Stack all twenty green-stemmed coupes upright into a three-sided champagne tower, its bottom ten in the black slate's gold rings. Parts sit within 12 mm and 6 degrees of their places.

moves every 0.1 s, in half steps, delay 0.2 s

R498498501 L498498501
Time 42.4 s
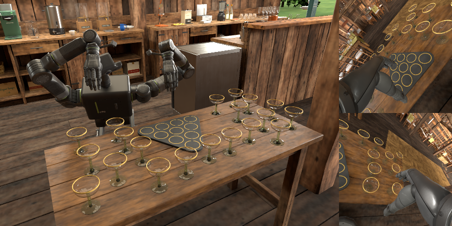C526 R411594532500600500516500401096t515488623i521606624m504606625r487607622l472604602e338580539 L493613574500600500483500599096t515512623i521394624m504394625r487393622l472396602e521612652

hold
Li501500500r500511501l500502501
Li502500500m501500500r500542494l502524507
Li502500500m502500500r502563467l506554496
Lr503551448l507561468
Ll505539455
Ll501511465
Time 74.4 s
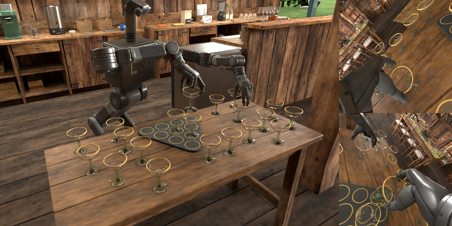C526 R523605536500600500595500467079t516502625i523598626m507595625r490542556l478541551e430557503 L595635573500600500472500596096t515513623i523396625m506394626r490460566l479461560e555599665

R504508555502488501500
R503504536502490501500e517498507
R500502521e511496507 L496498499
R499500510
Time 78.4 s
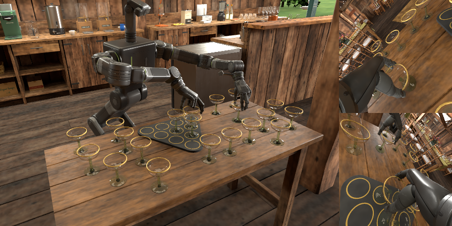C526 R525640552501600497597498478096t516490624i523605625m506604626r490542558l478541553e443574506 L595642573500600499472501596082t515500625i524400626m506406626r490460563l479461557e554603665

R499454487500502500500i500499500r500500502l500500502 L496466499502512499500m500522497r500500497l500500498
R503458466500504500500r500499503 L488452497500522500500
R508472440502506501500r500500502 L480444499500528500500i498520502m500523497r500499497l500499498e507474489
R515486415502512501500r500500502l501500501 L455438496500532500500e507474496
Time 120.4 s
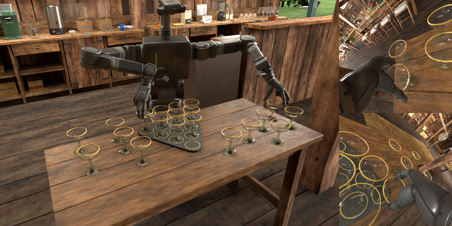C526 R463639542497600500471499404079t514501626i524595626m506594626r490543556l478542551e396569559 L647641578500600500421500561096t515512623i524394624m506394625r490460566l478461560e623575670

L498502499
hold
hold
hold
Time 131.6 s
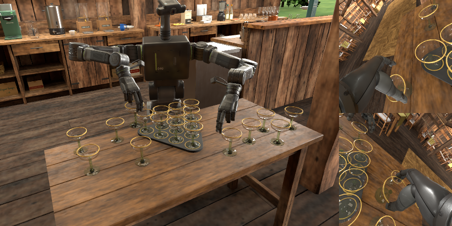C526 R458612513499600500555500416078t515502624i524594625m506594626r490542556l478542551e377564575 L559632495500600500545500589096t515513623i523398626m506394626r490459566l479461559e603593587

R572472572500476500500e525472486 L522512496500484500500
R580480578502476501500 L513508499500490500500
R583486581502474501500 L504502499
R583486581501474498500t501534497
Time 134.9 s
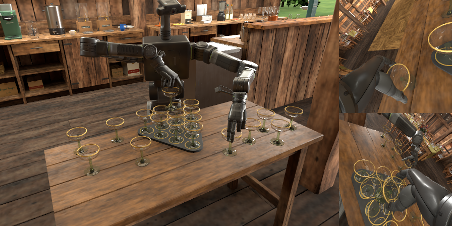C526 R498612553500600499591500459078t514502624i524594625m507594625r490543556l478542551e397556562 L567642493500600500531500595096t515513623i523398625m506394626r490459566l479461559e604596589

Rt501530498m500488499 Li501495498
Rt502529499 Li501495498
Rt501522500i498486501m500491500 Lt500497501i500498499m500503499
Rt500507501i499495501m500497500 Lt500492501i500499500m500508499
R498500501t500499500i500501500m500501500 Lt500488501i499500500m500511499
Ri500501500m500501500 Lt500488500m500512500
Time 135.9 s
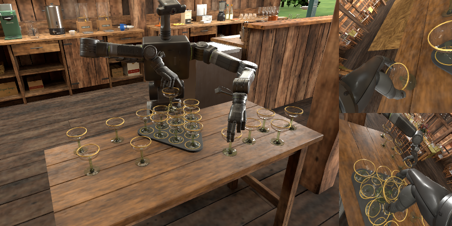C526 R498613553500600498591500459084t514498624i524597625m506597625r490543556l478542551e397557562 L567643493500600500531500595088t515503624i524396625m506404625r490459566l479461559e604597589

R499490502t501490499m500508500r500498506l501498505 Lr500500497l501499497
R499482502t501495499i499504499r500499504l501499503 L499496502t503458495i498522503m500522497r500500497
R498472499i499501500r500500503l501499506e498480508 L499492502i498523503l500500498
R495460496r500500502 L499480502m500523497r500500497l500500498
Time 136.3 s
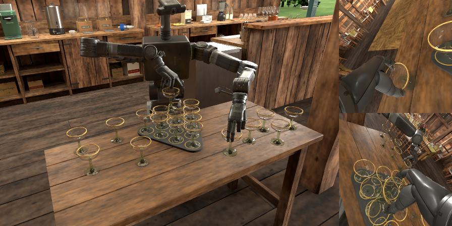C526 R498612553500600498591500458096t514489623i525605624m506605625r490540559l478541553e397556562 L567642493500600500531500595082t515498626i524398626m506404626r490460563l479461556e604597589

R492454490r500500502l500499504 L497466503500502500500
R484468469501504498500r500500502 L492450506500506500500r500499497l500499498
R474488445501512498500r500500502 L487436511498508499500
R463512423500520500500r500500502 L472424526500506500500
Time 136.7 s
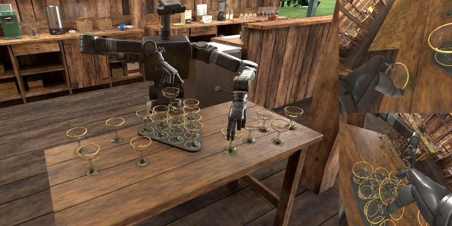C526 R497606552500600498591500458096t515488623i524606624m506606625r490540563l479539558e396553564 L567640493500600500532500595080t515497625i524400626m506404626r490460559l479460553e604595589

R458526412500528500500r500500502 L457418542500506500500i497521503r500499498l500499499
R455536407502530501500e490522499 L445412555500506500500
R455538407501532498500e494520498 L442414561500508500500
R456538405500532500500 L439418562500508500500
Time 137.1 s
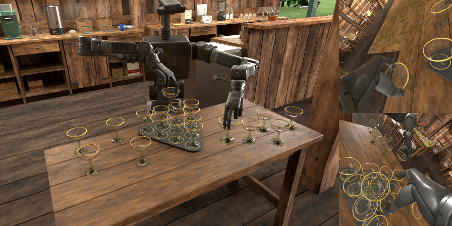C526 R491607538500600499585500447096t515487623i524606624m506606625r490540565l478539559e393556565 L562626498500600500536500593080t516497625i524400626m506404626r490459557l478459552e606591589

R456540405500532500500 L439426562502508501500e501466496
R458538403500530500500 L434440565502506501500e499470496
R458540405498530499500 L431456570502506501500e497478495
R457538407498530499500 L425472577500508500500e495486495
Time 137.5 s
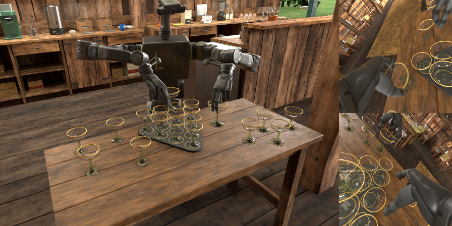C526 R483615518500600501571500430096t515488623i524606624m506606625r490540566l478539559e392560564 L551610509500600499541500591080t516497625i524399626m506404626r490458556l478459551e608584590

R458538405498532499500 L419476583500508500500
R458538405498532499500 L416482585500506500500
R458538405498532501500 L417484583502506501500
R463534417498530501500 L428490572502508501500
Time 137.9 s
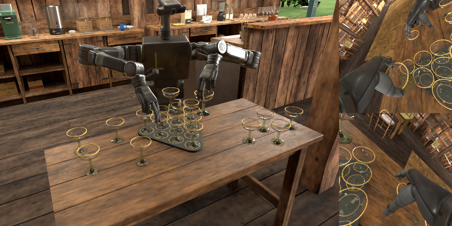C526 R475623499501600501555500416096t515488623i524606624m506606625r490540566l478539559e395565561 L536604524501600499545500589080t516497625i524399626m506404626r490458556l478459551e607581589

R469530431498530499500 L445496555502508501500
R478526450498528499500 L465506536500506500500
R486522467498524499500 L482512522500506500500
R493516481498516501500 L490516512
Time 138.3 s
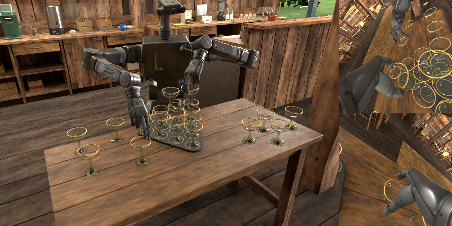C526 R467631481500600500536500407096t515488623i524606624m506606625r490540566l478539559e401570557 L521602538501600500549500587080t516497625i524399626m506404626r490458556l478459551e603579585

R496510491500510500500 L496512507
R499504496
R500500500 L499500502t501460496r499499500
hold
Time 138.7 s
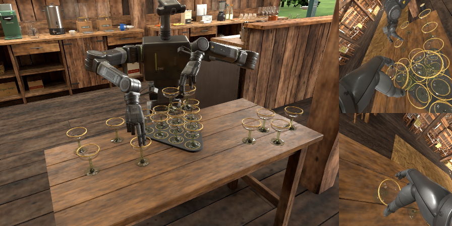C526 R465635476500600500524500403096t515488623i524606624m506606625r490540566l478539559e404572555 L518605541501600500552500586080t516497625i524399626m506404626r490458556l478459551e603581584

hold
hold
hold
R501496502 L501498502
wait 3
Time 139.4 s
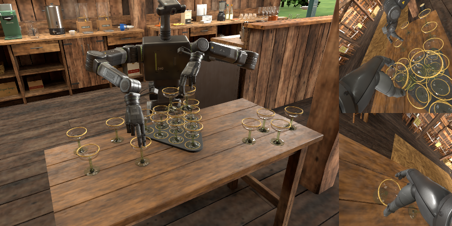C526 R465635476501600500523500403096t515488623i524606624m506606625r490540566l478539559e404572555 L518606541501600500552500586080t515497625i524399626m506404626r490457556l478459551e603581585

R501510502 L499510504498500501500
R501522502499500502500 L500524506
R501530504 L501530504498500501500
R499528504 L501526504496500501500
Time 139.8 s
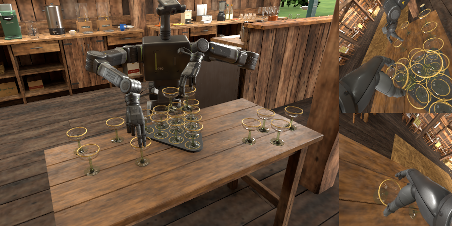C526 R466637476501600500523500403096t515488623i524606624m506606625r490540566l478539559e404572555 L518607541500600499552501586080t515497625i524399626m506404626r490457556l478459551e603581585

R499522504 L499518502
R499514502 L499512502e503502503
Re504498499 L499504502
hold
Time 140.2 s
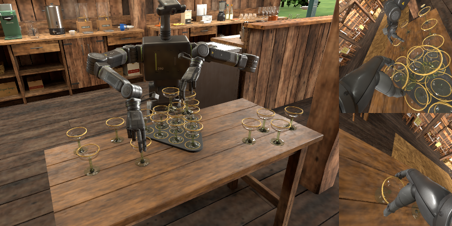C526 R466642476500600500523500403096t515488623i524606624m506606625r490540566l478539559e405575555 L518613541500600497552503586080t515497625i524399626m506404626r490457556l478459551e604585586

hold
hold
L499498502
hold
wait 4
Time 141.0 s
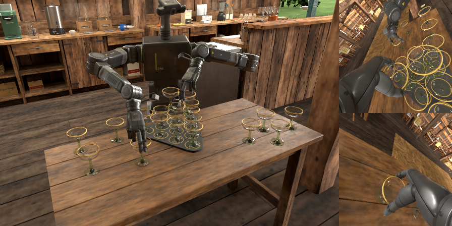C526 R466642476500600500523500403096t515488623i524606624m506606625r490540566l478539559e406575555 L518613541500600497552503586080t515497625i524399626m506404626r490457556l478459551e605584587

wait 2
Rt500504501 Lt502462496i497520503m501522498
Rt500509502i500494501m500494500 L499500502t501482500i499510502m501511500
Rt500514501i500489501m500488500 L499502504t500501500i501500500m500500501
Rt500512501i500487501m500488500 Li500499500m500499500
Rt500499500i500499500m500494500 Lt500501501i500499500m500498500
Rt500515504i500495502m500494501r500500499l501500499 Lt500501501i499499500m500498500
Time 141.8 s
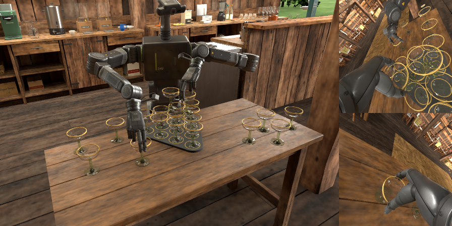C526 R466642476500600500523500403092t515494624i524600625m506600625r490540566l478539559e406575555 L518613541499600497552503586083t515499625i524399626m506403626r490457556l478459551e605584587

Rt500531502i499487502m500487500r500500497l501500497 Lt500502500m500497500
Rt501546499i499479502m500481499 L501498502t500508498i499500500m500493500r500501504l500501503
Rt502543498i499478501r500500497l501500497 L502494501t500511497i500499500m500493499
R499494502i499477501m499478498r500500497l501500497 L502482501r501503504
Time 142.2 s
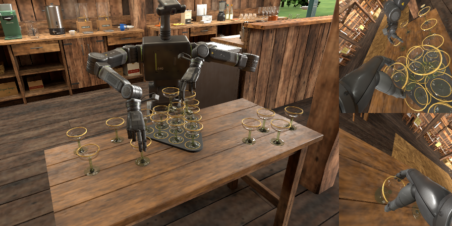C526 R466642476500600500523500403085t515497626i524597626m506597626r490540565l479539558e406575555 L518613541499600497552503586090t515503626i523395625m506401626r490457556l478459551e605584587

R499490502 L502470501t500504499r500501505l501502503
R499480502498498499500r500500497l500500498 L504458501r500501505l501502503
R501468504498494499500 L513454499r500499503l501501503
R502454507500488500500m500478498r500501497l500501498 L536462491500496500500r500500502
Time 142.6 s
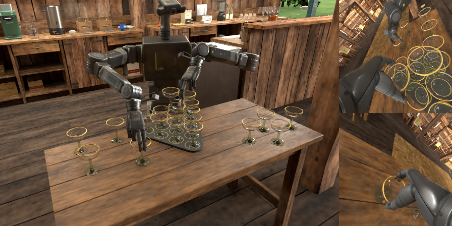C526 R466642476500600500523500403081t515501626i524596626m506597626r490540561l480539555e405574555 L519610541500600497552503586096t515513623i523395625m506394625r490460562l478460555e605583586

R506444514500486500500 L559478483502494501500l500500502
R517436530500484500500 L579498476502492501500r500500501
R530432548500484500500r499501499l500501499 L588516473502490501500r500500501
R541430563500484500500 L595530472502488499500
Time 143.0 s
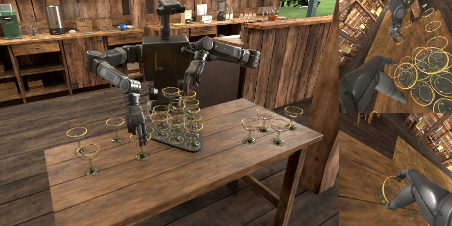C526 R466634477500600500529500404080t515501626i524596626m506597626r491540558l479540553e403571556 L525603539500600498550502587096t515512623i523396625m506394625r490460565l479461558e607580589

R542430572500484500500 L597538471502488499500
R544430574500484500500r500501499l500501499 L597542471502488499500e535512555
R546430575502484501500 L597544471502488501500
R546434575502484501500 L597544471500488500500
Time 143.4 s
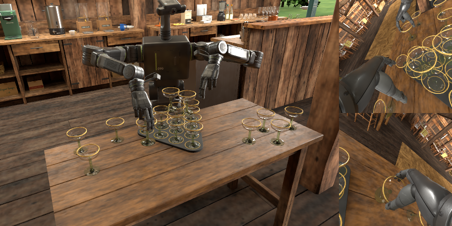C526 R473621488500600499540499408080t515501626i524596626m506597626r490541557l479541552e400564558 L544609534500600499543501590096t515512623i523396625m506394625r490460566l478462559e615584600

R544440574502484499500 L597544471500488500500
R545450579501484498500e504466509 L598544469498486499500
R548462582500484500500 L597542471498486499500
R553472587500484500500 L595542472499488498500
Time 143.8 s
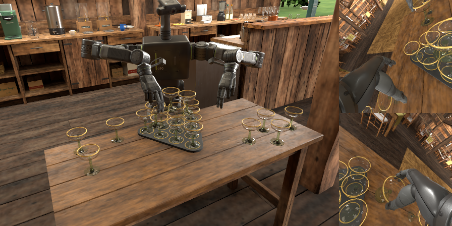C526 R482609503500600499550500413080t515501626i524596626m506597626r490542556l478542551e399558561 L563618528499600501536500593096t515512623i523396625m506394625r490460566l478462559e620586610

R553478587502484501500 L595542470501488498500
R543488576502484501500 L584540473500488500500
R533496559500486500500 L570534478500488500500
R518506538501486498500 L550528485499488498500
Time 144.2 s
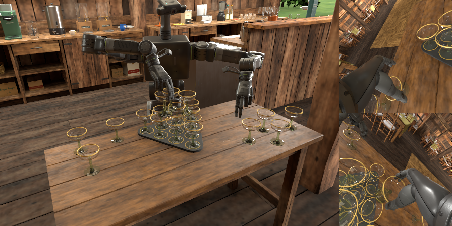C526 R492603520500600499559500419080t515501626i524596626m506597626r490542556l478542551e401552562 L583627522500600501528500596096t515512623i523396625m506394625r490460566l478462559e622588615

R511512522501488498500 L532522490499490498500
R501516511502492501500 L518518497
R500512506500496500500 L509510498500496500500
R499506504500498500500 L502504501
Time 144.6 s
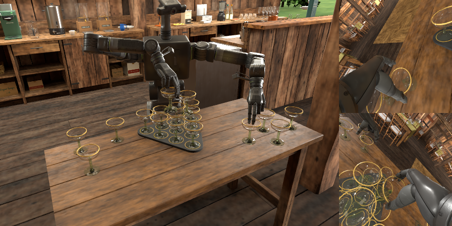C526 R497604529500600500566500425080t515501626i524596626m506597626r490542556l478542551e402552561 L595634518500600500520500598096t515512623i523396625m506394625r490460566l478462559e622590616

hold
hold
Rt502538498i498477501r500501499 L498496501
hold
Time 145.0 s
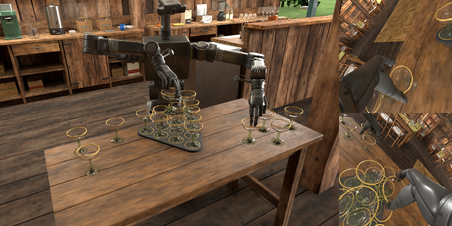C526 R497606529500600500568500427080t515501626i524596626m506597626r490542556l478542551e402553561 L596636518500600501518499598096t515512623i523396625m506394625r490460566l478462559e622591616

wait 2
R498498501 L498496501
hold
L496496501
hold
L498496501
hold
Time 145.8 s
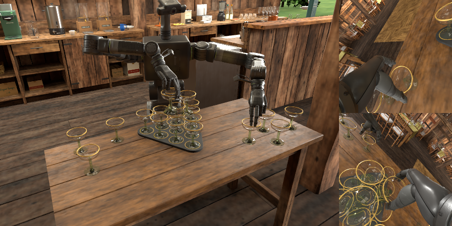C526 R497606529500600500568500426080t515501626i523595626m506596626r490543556l478542551e402553561 L596636518500600501518499598096t515512623i523396625m506394625r490460566l478462559e622591616

R498504501 L499504502
R495516503498500499500 L499516502498500499500
R495526503 L499524502e501500502
R497526503498500499500e501504498 L499526502
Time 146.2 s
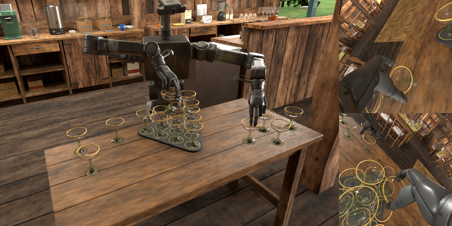C526 R497607529500600500568500426080t515501626i523595626m506596626r490543556l478542551e402553561 L596636518500600500518500598096t515512623i523396625m506394625r490460566l478462559e622591616

R499522504498500499500e503506497 L498520501
R499514502e503506497 L497516503
R498508501e503508497 L497510503
R498500501e502496501
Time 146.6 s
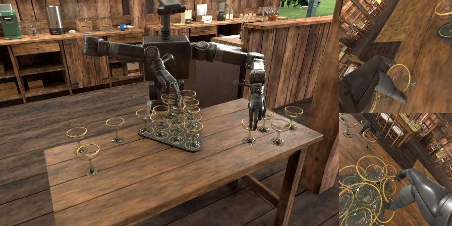C526 R497612529500600498568499427080t515501626i523595626m506596626r490543556l478542551e402555560 L596641518500600500518500598096t515512623i523396625m506394625r490460566l478462559e622591617

Re502496501
hold
R498500501
Rt501529500i499483501m500484499 Lt500497501i500503501m500503500
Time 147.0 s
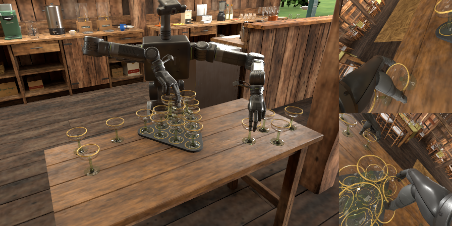C526 R497613529500600498568499427080t515501626i523595626m506596626r490543556l478542551e402555560 L596642518500600500518500598096t515512623i523396625m506394625r490460566l478462559e622592617

Rt500510501i500494501m500494500 Lt500492501i500509500m500509500
R498500501t500499500i500501500m500501500 Lt500488501i500512500m500512500
Lt500488500i500499499m500512500
Rt500500501i500502500m500502500 Lt500494502i500499501m500502501
Rt500500501i500502500m500502500 Lt501479502i500510502m500508500r500500497l501499498
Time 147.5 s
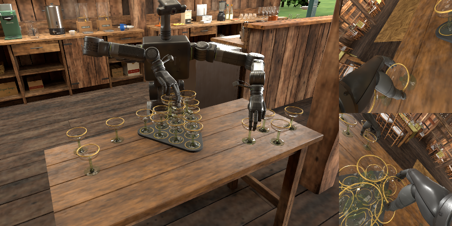C526 R497613529500600498568499427085t515497625i524597626m506597626r490543556l478542551e402555560 L596643518500600500518500598084t515504624i523405625m506404625r490460566l478462559e622592617

Rt500496499i500503500m500507500r500499501l500499501 Lt501462500i499521502m500517499
R498496501t500493498i500504500m500507500r500497503 Lt502456497i499521502m500521498r500500497l501499497
R498492501t500492498i500505499m500506500r500498506l500498505 L500496500t502457495i498522501m500523497r500500497
R498480501i500505498r500499504 L499494502r500500497l500500498
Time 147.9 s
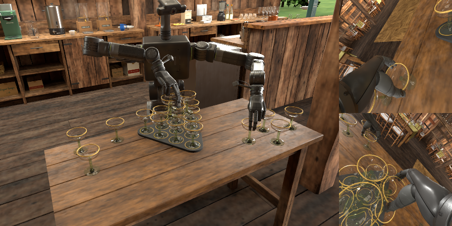C526 R497613529500600498568499427093t515494625i524601625m507602626r490542556l478541551e402555560 L596643518500600500518500598080t515499625i524404626m506404626r490460564l479461557e622592617

R498470501t500498499i500502499r500500503 L498488501r500500497l500500498
R494458498r500501504l501499503 L498478501500504500500r500500497l500500498
R488456492500502500500i500503499l501499503 L496466501500506500500
R467466478500506500500 L492454500500510500500r500499497l500499498
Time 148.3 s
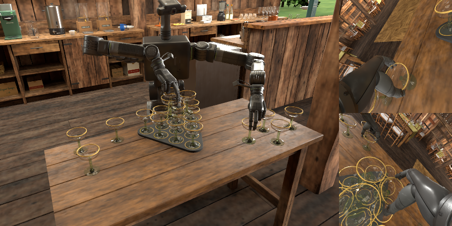C526 R497609529500600498568499427096t515488623i524603625m507606626r490540561l478539556e402554561 L596642518500600500518500598078t515498625i524404626m506404625r490460560l479460555e622591617

R448484463500510500500r500500502l500500502 L483444495500514500500
R428504447500516500500 L461440483501516498500
R418520438502522501500r500499501 L436440470501518498500t503459495r500499499l500499499
R410528434502526501500 L415442464500518500500
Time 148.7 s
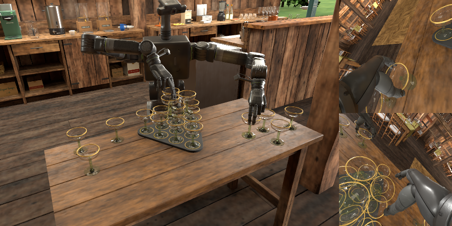C526 R490604523500600498564499423096t515488623i524605625m507606626r490541565l479539559e398553563 L594633517500600500526500597078t514498625i524404626m506404625r490459557l478459552e622590616

R412528434500526500500 L406442466500516500500
R412528434500526500500e471516515 L402442473498516499500r499499499
R414528437500526500500 L398442480498516499500
R414530437500526500500 L395442488500516500500
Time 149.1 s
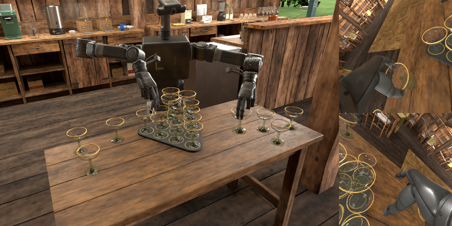C526 R473610510500600500550500413096t515488623i524605625m507606626r490540566l478539559e390558566 L578622509500600500537500593078t515498625i524404626m506405625r490458557l478459552e617589604

R412532434500526500500 L393442491500516500500e460474443
R413530432498526499500 L397446498500516500500
R412530434498526499500 L398450507500518500500
R414528437498526501500 L396458517499518502500
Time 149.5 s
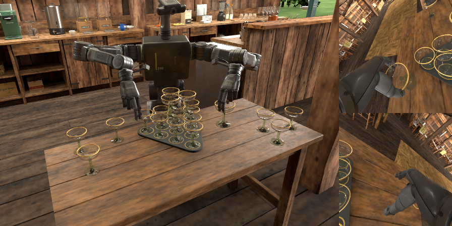C526 R456616496500600500534501406096t515488623i524605625m507606626r490540566l478539559e386562568 L557611506501600500547500588078t515498625i524404626m506405625r490458556l478458551e609585592

R414528437499526502500 L394468525499516502500
R414528435499526502500e509516490 L395476533500516500500
R415530433498526499500e514514485 L396480540500516500500
R417528433498526499500 L412488540500516500500
